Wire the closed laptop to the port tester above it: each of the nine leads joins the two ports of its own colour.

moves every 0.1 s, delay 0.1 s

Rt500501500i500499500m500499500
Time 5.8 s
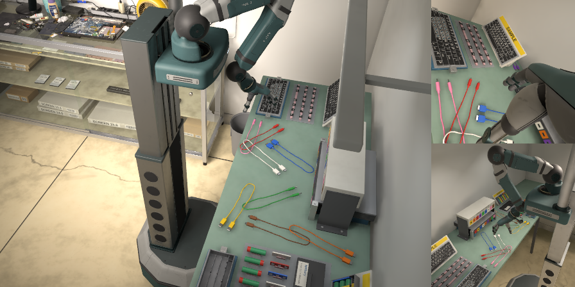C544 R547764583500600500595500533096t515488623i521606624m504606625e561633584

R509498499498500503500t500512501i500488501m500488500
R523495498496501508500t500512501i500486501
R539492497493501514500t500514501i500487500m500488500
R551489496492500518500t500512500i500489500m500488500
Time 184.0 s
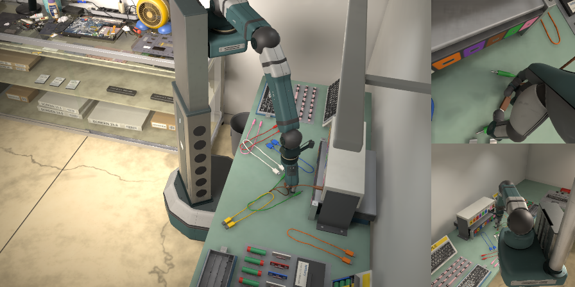C544 R577807522500588547512547412017t517525606i517571608m506544574e546679574

R500493500484474499500
R499496500484474501500
R499497500483475502500
R498498500482475503500
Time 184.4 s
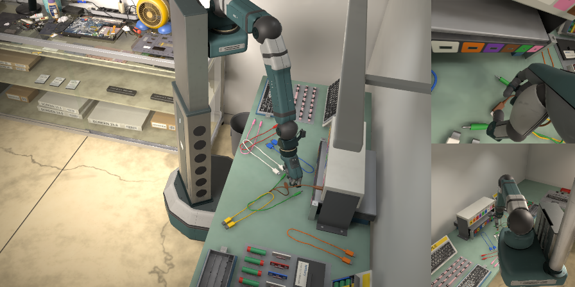C544 R576805521486597521545525415016t517525606i517569607m506544574e547672575

R498499499482476504500
R497500498481476506500
R497501497480477507500
R497503496479478507500
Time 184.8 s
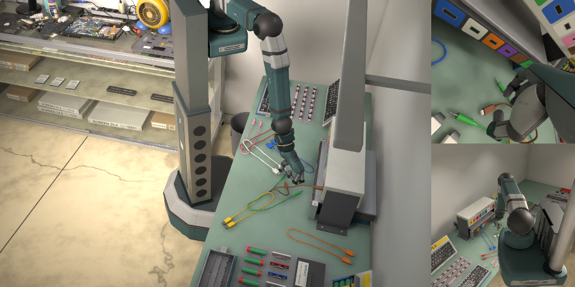C544 R574805519477596487572508431016t517525606i517569607m506544574e547671576

R496505496479480508500
R495505496478481510500
R496504495478482510500
R496505496480485510500
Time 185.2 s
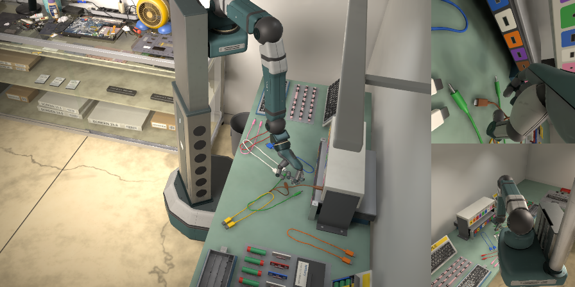C544 R572806515474580447590500456016t517525606i517569607m506544574e548676575

R497504496485489508500
R498502497491494504500
hold
hold
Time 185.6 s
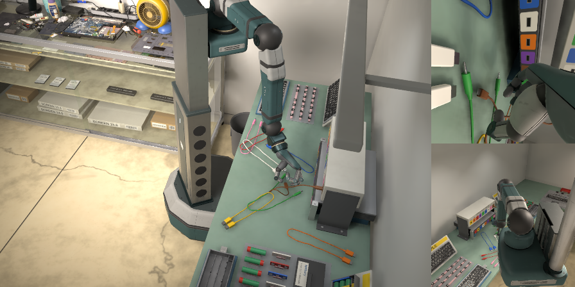C544 R572807514474572436593500463016t517525606i517569607m506544574e548680575

R500500500500500500500
R501502501
R504510503499498501500
R507518505497497501500
R506518505498497501500
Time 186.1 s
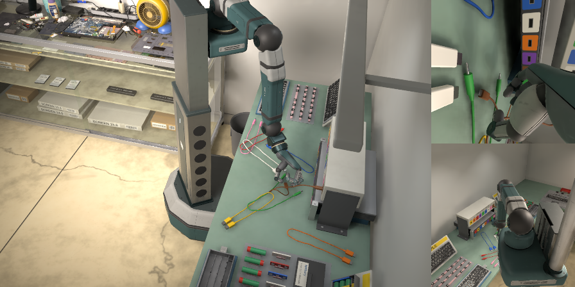C544 R573810514475571435594500465016t517525606i517569607m506544574e549685575

R503513503
R501506500
hold
hold
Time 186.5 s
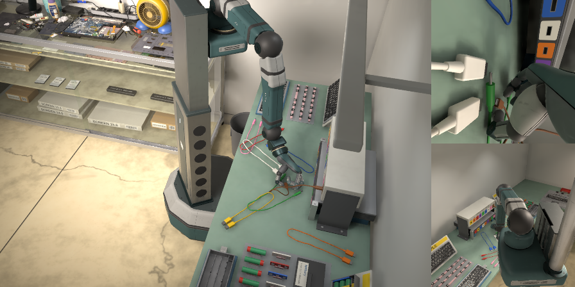C544 R574814515476570433594501466016t517525606i517569607m506544574e550688576

Ri499500500
Rt500504500i500496500
hold
R501500500t501504500i501495500
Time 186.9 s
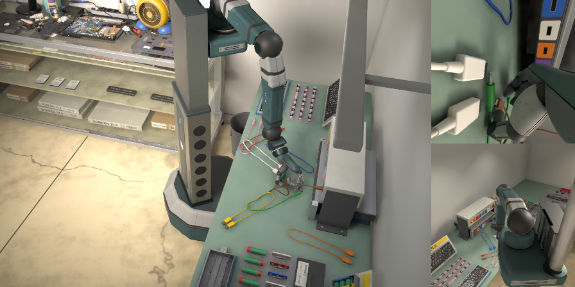C544 R574814515476570433594501466013t517527606i517567607m506544574e550688576

Ri501496500
R501501500t500502500i500496500
R501501500t500498500i500496500
R501501500t500497500i500496500
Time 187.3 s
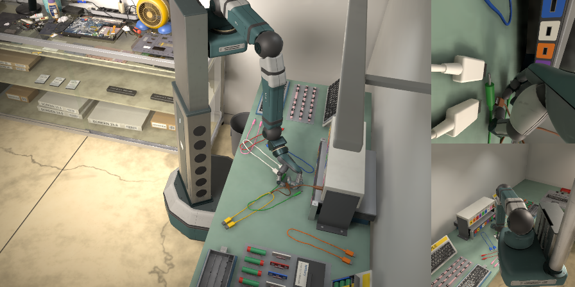C544 R575814515476570433594500466008t517530606i518562607m506544574e550688576

R501501500i500496500
Ri500496500
Ri500496500
R501501500i500495500
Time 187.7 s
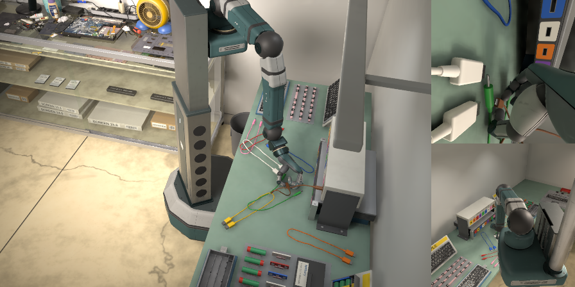C544 R575814515476570433594500467009t517527606i518559607m506544574e550688576

Rt500502500i500499500
R501501501499500500500t501505499i501497498m500500498
Rt501508498i501495497m500500497
R500501500500500500500t501508497i501494497m500500497
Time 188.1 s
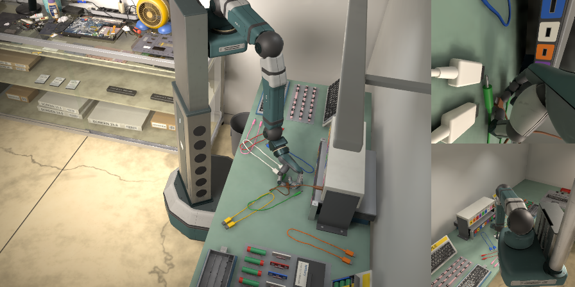C544 R576814515477570433594500467004t518531606i519556607m507544572e550689576

R500501500i501493497m500500497
Rt500505498m500500497
Rt500505498i502492496m500500497
Rt500505498i502491496m500500497
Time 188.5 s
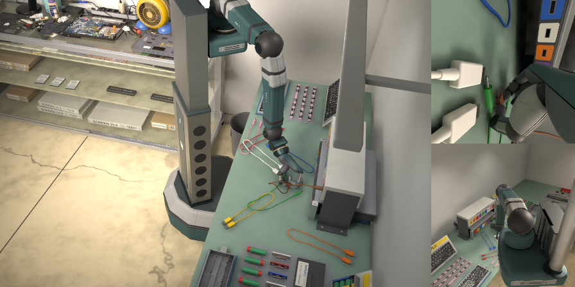C544 R576814515477570433594500467002t518533606i518557608m507544569e550688576

Rt500505498m500500497
hold
R500502500503501499500m500500497
R500502499507505497500
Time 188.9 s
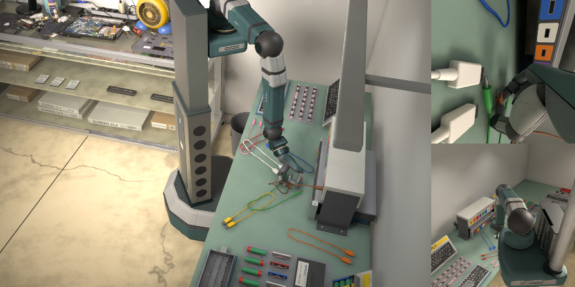C544 R576814515477571433594499467001t519534606i519557609m507544566e550688576

R500502499512508494500
R500502499516512492500m500501499
R500502499518514491500
R500502499517516491500
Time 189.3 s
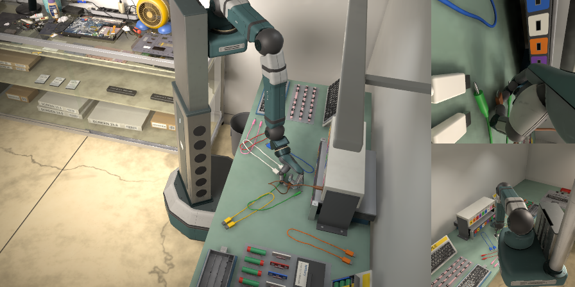C544 R576814516476586454587499451002t518534606i519557609m507545563e549684576

R500502499516517490500
R500502499515518489500
R500502499513519489500
R500502499512519489500
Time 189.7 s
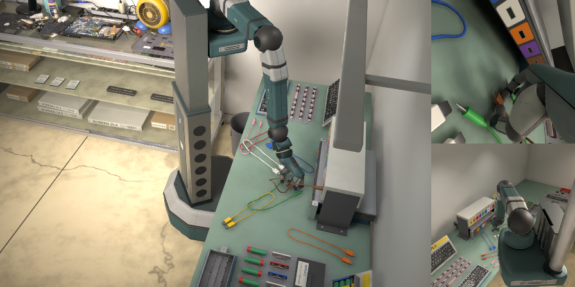C544 R576815516481596479572499430002t519533606i519557609m507545563e548682575

R500502500511520488500
R499502500509520488500
R499502500508520487500
R500502501507521487500
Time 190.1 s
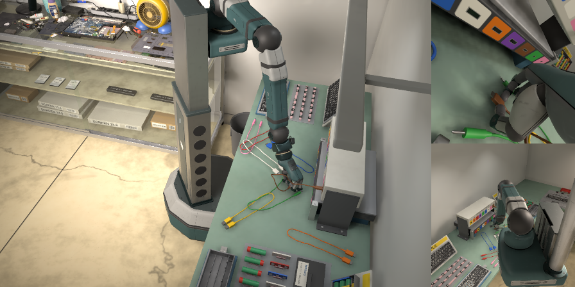C544 R577815517495600497549499413002t519533606i519557609m507545563e547682574

R500502501506521486500t500506497i501490495
R500502501505521486500
R500502502504520485500
R500502502503520484500
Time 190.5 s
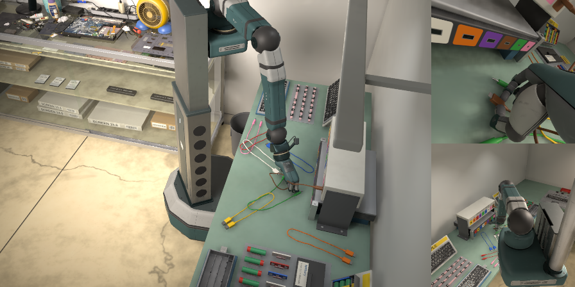C544 R578815517513599503524499403002t518534606i519557609m507545563e546683574

R500502502502520484500
R500502502501519483500
R500502502499518482500
R500502502498517481500
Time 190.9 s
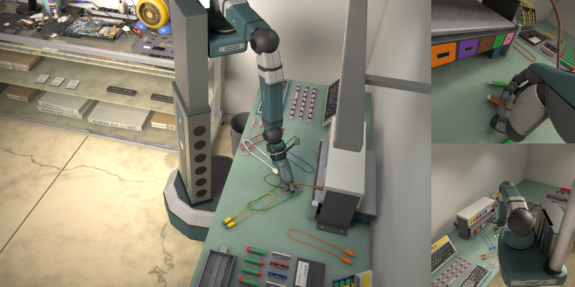C544 R579815517537593498496499400002t518533606i519557609m507545563e545685574

R500503502497516480500
R500503502495515480500
R500503502494514479500
R500502502493512478500
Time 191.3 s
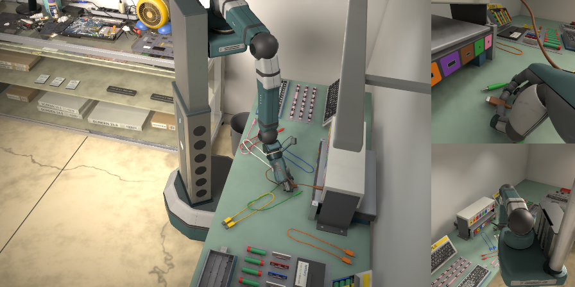C544 R580815517559578483474499404002t518534606i519556609m507545563e545692574

R500502502493510480500
R500503502494508483500
R500503501496505488500
hold
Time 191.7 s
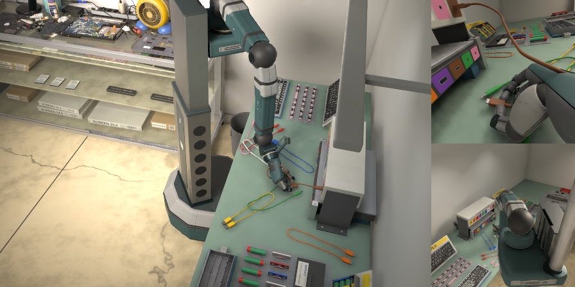C544 R581814517574558468461499408002t518533606i519556609m506545563e545700575

R500503501500501498500
hold
hold
R500500502
R501495501
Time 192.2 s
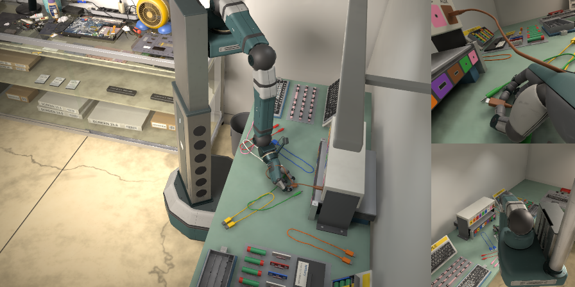C544 R580814517575556466460499408002t518533607i519556609m506545563e545700575

R502489497502500501500
R503485493503499503500t500504498i500492496m500500499
R504482488504498506500t500502498i500494497
R506481483505497508500m500500501
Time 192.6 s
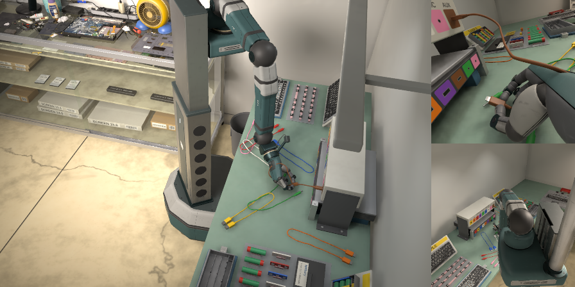C544 R581810515574560469460501408002t518533607i518556609m507545563e545693574

R508482483505497507500m500500502
R510485486505497506500
R511490491
R510494495501498501500
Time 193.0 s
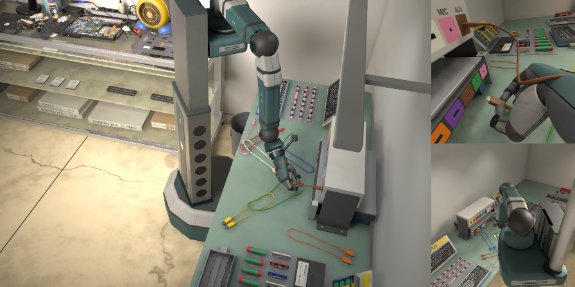C544 R585803509569569476464504407002t518533607i518556609m507545564e546684574

R506498499
hold
hold
R500500500
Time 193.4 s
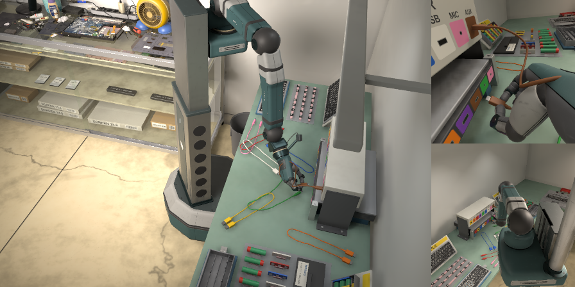C544 R587802508569569477465504406002t518533607i518556609m507545564e547684574

hold
R502501499497499501500
R504502499495497502500
R507503498494496502500
R509502497494496502500
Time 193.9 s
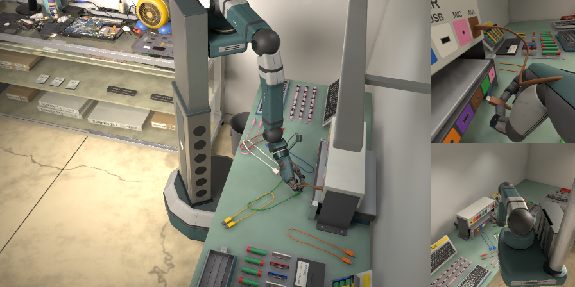C544 R588803508568569476469498405002t518533607i518556609m507545564e547687574

R508501497
R505501499
R502500499
R500500500500500500500
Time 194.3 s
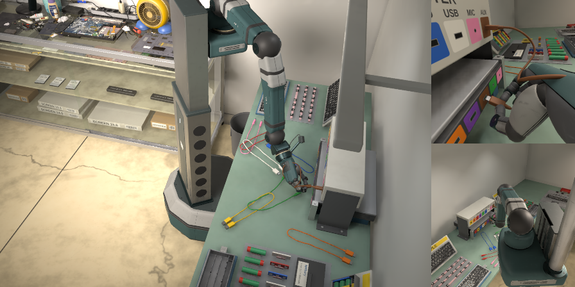C544 R591803507568569475471495404002t518533607i518556609m507545564e548688575

hold
hold
R501500500501500500500
R502500500
R503499499501500499500
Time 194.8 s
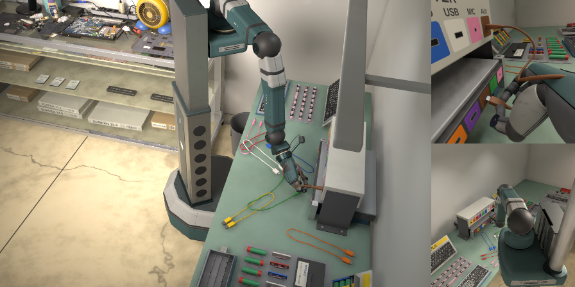C544 R591804507568569476471495404002t518533607i518556609m507545564e548688575

hold
R501498500t500503498i501493496m500500501
R501496500t500504498i501492496m499500500
R501495500i502491496m500500499
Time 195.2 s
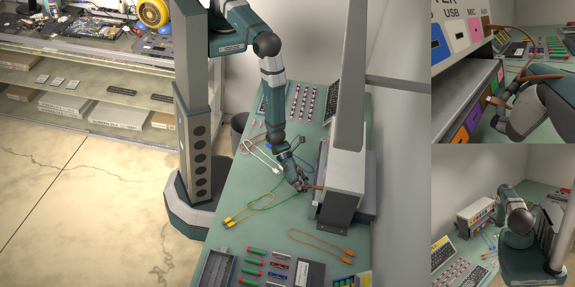C544 R591803507569569476471496405002t518533606i518557609m506545565e548688575

R501495500t501505497i502491495
R501496500t501506497i502490495
R501496500t501507496i502489494m500500499
R501496500
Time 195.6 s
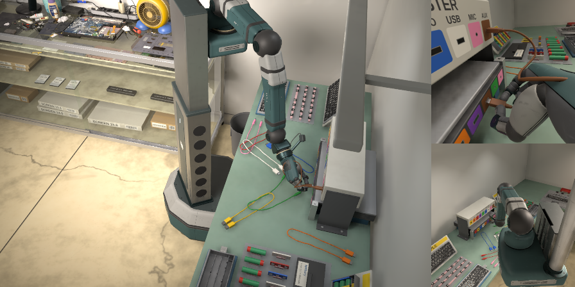C544 R591801507569569476470496405002t518534606i520556610m506545563e548686575

R501496500
hold
hold
R501499500
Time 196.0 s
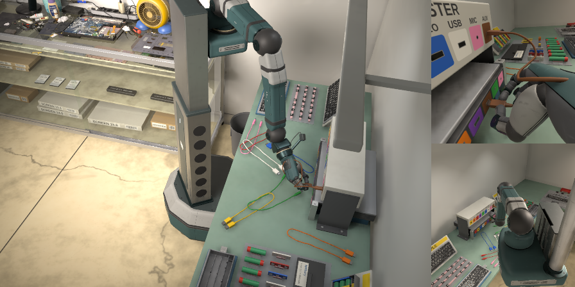C544 R591801507569569476471496405002t518534606i520556610m506545563e548685575

hold
hold
hold
hold
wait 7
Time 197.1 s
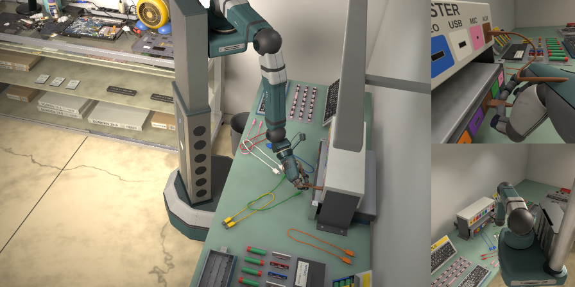C544 R591800507569569476471496405002t517534606i520556610m506545563e548685575

hold
hold
hold
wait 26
R500500498
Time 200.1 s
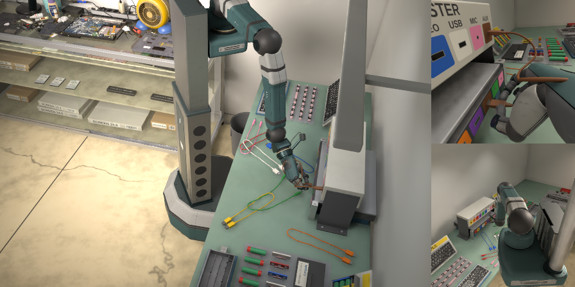C544 R591800507569569476471496405002t517534606i520556610m506545563e548685575

hold
R501500498
hold
hold
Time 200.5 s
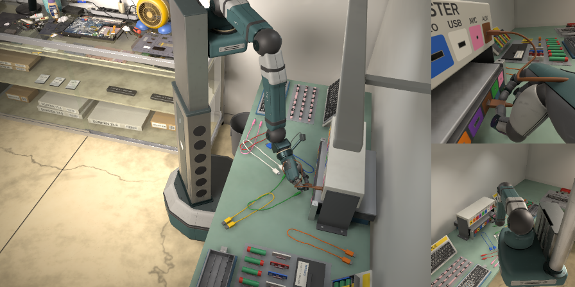C544 R591801507569569476471496405002t517534606i520556610m506545563e548685575

R502500500
hold
hold
R501499499
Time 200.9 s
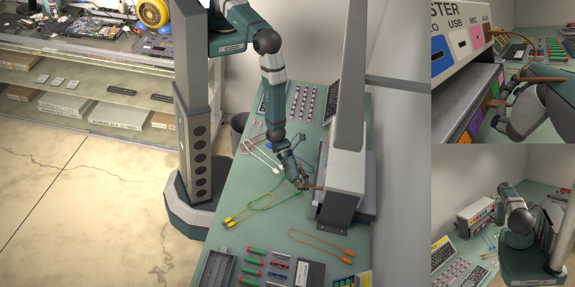C544 R591801507569569476471496405002t517534606i520557610m506545563e548685575

hold
hold
R501500499
hold
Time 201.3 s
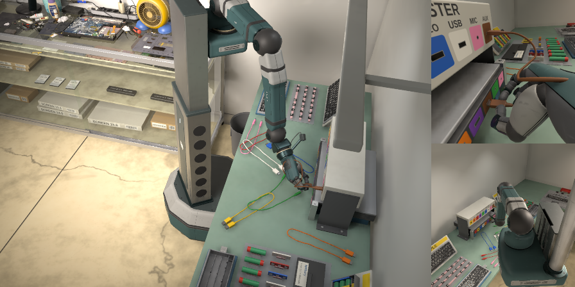C544 R591801507569569476471496405002t517534606i520557610m506545563e548685575

hold
R500500499
R499500499500500500500
R499500498
hold
R500500498t501506497i500490494
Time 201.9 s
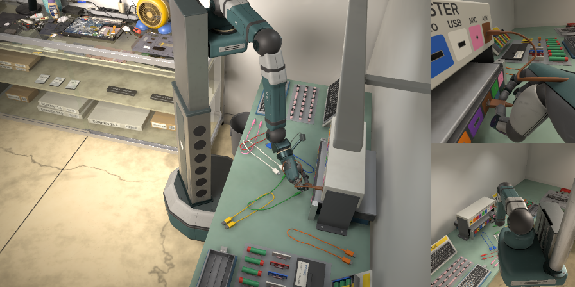C544 R591801507569569476470496405002t517534606i520556610m506545563e548685575

Rt501507497i500489494
R501500499
R502500499t501507496
hold
